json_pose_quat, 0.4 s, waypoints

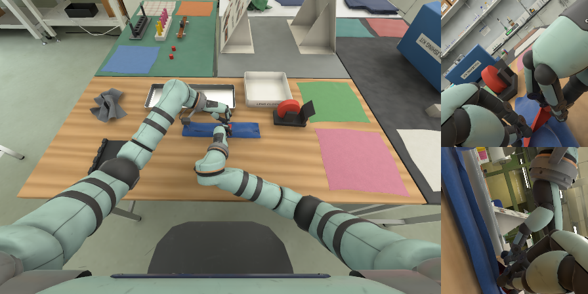R 482 -26 854, 53 -43 -73, 84 13 53, 0, tips 12 43 104, 19 39 104, 2 39 106. L 531 -19 862, -6 -34 -94, -11 94 -34, 0, tips 12 -46 101, 20 -40 104, 3 -40 105. Base. Head 0 52. Camera 134 0 1348, 51 0 -86, 0 -100 0
{"right": {"position": [0.482, -0.026, 0.854], "rotation": [0.365, 0.658, 0.658, 0.036], "gripper": 0.000, "thumb": [0.012, 0.043, 0.104], "index": [0.019, 0.039, 0.104], "middle": [0.002, 0.039, 0.106]}, "left": {"position": [0.531, -0.019, 0.862], "rotation": [0.039, 0.051, -0.983, 0.173], "gripper": 0.000, "thumb": [0.012, -0.046, 0.101], "index": [0.020, -0.040, 0.104], "middle": [0.003, -0.040, 0.105]}, "base": [0.000, 0.000, 0.000], "head": [-0.001, 0.900]}

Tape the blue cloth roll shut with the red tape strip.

{"right": {"position": [0.482, -0.025, 0.854], "rotation": [0.365, 0.657, 0.658, 0.036], "thumb": [0.015, 0.060, 0.095], "index": [0.016, 0.028, 0.098], "middle": [0.004, 0.032, 0.102]}, "left": {"position": [0.530, -0.034, 0.854], "rotation": [0.011, 0.047, -0.987, 0.156], "thumb": [0.012, -0.048, 0.099], "index": [0.019, -0.034, 0.102], "middle": [0.004, -0.033, 0.103]}}
